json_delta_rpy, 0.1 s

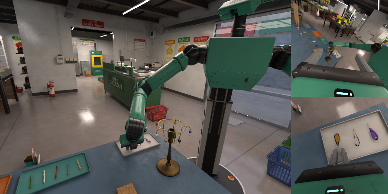R 505 -513 23, -42 -31 -85, -62 78 2, 13. L 591 110 564, -10 -96 -25, -97 3 25, 110. Camera 1097 -253 496, -92 -28 -28, -30 95 3

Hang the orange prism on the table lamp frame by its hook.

{"right": {"position": {"x": -0.9, "y": -1.6, "z": -0.6}, "rotation": {"roll": -0.1, "pitch": -0.2, "yaw": -0.3}}}
